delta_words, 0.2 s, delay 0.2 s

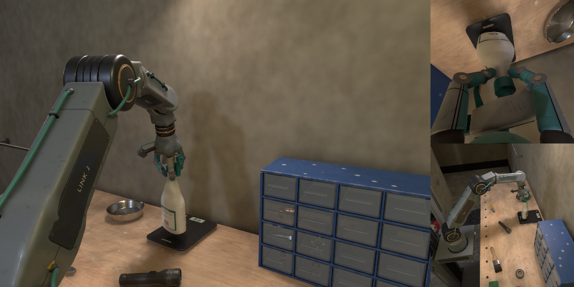R -148 287 907, 4 96 28, -21 -27 94, 23, tips 0 -21 146, 17 9 146, -16 9 146. Camera 1411, 0 20 98, 100 1 0

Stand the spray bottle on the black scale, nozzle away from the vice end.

R left 17 down 14 away 5 ccw 11 close 15t500523488i471484480m526484482
